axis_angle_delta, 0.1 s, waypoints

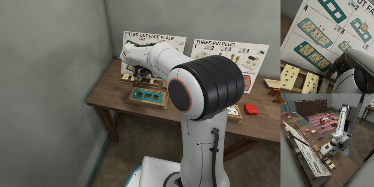R 643 299 44, 0 1 -100, 96 -29 0, 43, tips 22 22 177, 22 111 178, 9 62 106, -14 57 94, -30 55 85. Base. Camera 18 173 605, 65 13 -75, 20 -98 0

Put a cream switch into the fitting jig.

position: 0.0 0.0 -0.2; rotation: -0.18 0.06 0.98 0.1; thumb: 0.0 0.2 0.0; index: 0.0 0.0 0.0; middle: 0.0 0.0 0.0; ring: -0.1 0.0 0.0; little: 0.0 0.0 0.0
base: 0.0 0.0 0.0
